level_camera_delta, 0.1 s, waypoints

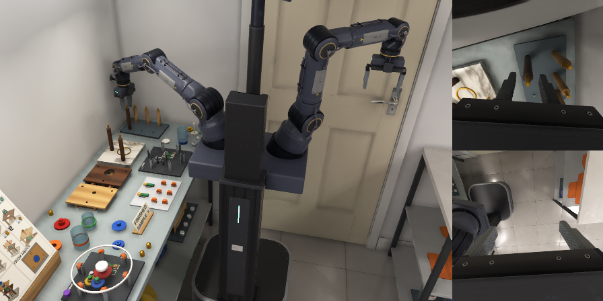R 608 655 1429, 0 100 0, 97 0 -22, 110. L -510 1014 1916, 0 100 0, 52 0 86, 40. Base. Camera 1165, 1 56 83, 100 -2 0

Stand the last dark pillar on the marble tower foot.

R500500500500500500500 L500516500501500500500 B500500499
